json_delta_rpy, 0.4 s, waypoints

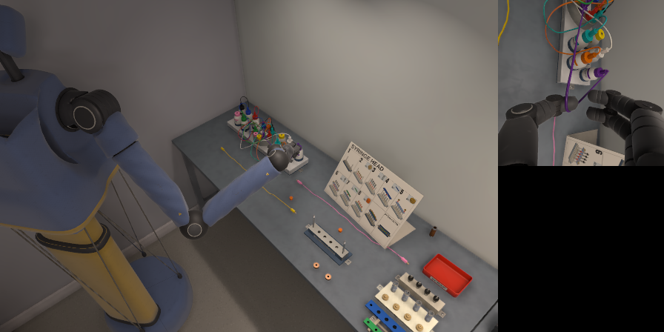R 482 -866 190, 67 -11 -73, 59 -51 62, 13, tips 0 -16 162, 15 20 160, -15 20 160. Base. Camera -768 -1080 1402, 67 23 -70, 23 -97 -10

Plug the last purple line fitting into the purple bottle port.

{"arm": {"position": {"x": -23.0, "y": -4.9, "z": -4.9}, "rotation": {"roll": 1.4, "pitch": 7.3, "yaw": -0.1}, "grip": 0.10, "thumb": {"thumb_x": 0.0, "thumb_y": -4.0, "thumb_z": -5.8}, "index": {"index_x": 0.0, "index_y": -4.5, "index_z": 0.0}, "middle": {"middle_x": 0.0, "middle_y": -4.5, "middle_z": 0.5}}, "base": {"forward": -0.2, "left": -1.4, "turn_left": 0.5}}
